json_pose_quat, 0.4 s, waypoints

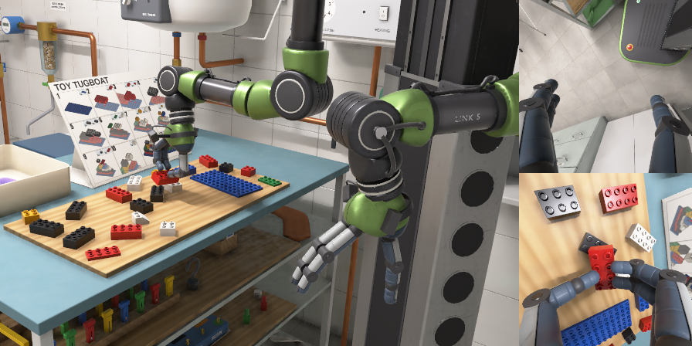R 316 -479 75, 26 -28 -93, 41 -84 36, 14, tips 0 -16 130, 12 15 131, -12 15 131. L 148 222 140, 28 0 -96, -96 0 -28, 126, tips 0 75 145, 12 -74 147, -12 -74 147. Base. Camera 470 819 529, -28 -90 -32, -96 28 5
{"right": {"position": [0.316, -0.479, 0.075], "rotation": [0.169, 0.954, 0.231, 0.093], "gripper": 0.014, "thumb": [0.000, -0.016, 0.130], "index": [0.012, 0.015, 0.131], "middle": [-0.012, 0.015, 0.131]}, "left": {"position": [0.148, 0.222, 0.140], "rotation": [0.100, -0.700, 0.700, -0.099], "gripper": 0.126, "thumb": [0.000, 0.075, 0.145], "index": [0.012, -0.074, 0.147], "middle": [-0.012, -0.074, 0.147]}, "base": [0.000, 0.000, 0.000]}

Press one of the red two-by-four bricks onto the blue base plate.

{"right": {"position": [0.278, -0.513, 0.073], "rotation": [0.094, 0.971, -0.197, 0.094], "gripper": 0.000, "thumb": [0.000, -0.005, 0.124], "index": [0.012, 0.008, 0.127], "middle": [-0.012, 0.008, 0.127]}}
